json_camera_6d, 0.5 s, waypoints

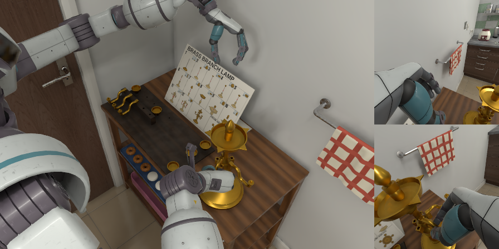R 95 155 1070, -2 -8 100, 96 29 4, 0, tips 21 46 153, 24 72 155, 9 55 79. L 137 -228 1118, -3 93 36, -100 -5 4, 42, tips 22 -27 153, 34 -90 155, 9 -89 154. Base. Camera 1117, 0 -67 -74
{"right": {"position": [0.095, 0.155, 1.070], "rotation": [0.296, -0.953, -0.069, 0.955, 0.294, 0.040], "gripper": 0.000, "thumb": [0.021, 0.046, 0.153], "index": [0.024, 0.072, 0.155], "middle": [0.009, 0.055, 0.079]}, "left": {"position": [0.137, -0.228, 1.118], "rotation": [-0.051, 0.362, -0.931, -0.998, -0.045, 0.037], "gripper": 0.042, "thumb": [0.022, -0.027, 0.153], "index": [0.034, -0.090, 0.155], "middle": [0.009, -0.089, 0.154]}, "base": [0.000, 0.000, 0.000]}

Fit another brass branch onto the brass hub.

{"right": {"position": [0.096, 0.157, 1.072], "rotation": [0.302, -0.951, -0.061, 0.953, 0.301, 0.031], "gripper": 0.000, "thumb": [0.025, 0.065, 0.146], "index": [0.027, 0.053, 0.147], "middle": [0.009, 0.055, 0.078]}, "left": {"position": [0.137, -0.228, 1.118], "rotation": [-0.051, 0.361, -0.931, -0.998, -0.046, 0.036], "gripper": 0.042, "thumb": [0.022, -0.026, 0.153], "index": [0.034, -0.090, 0.154], "middle": [0.009, -0.090, 0.154]}, "base": [0.000, 0.000, 0.000]}
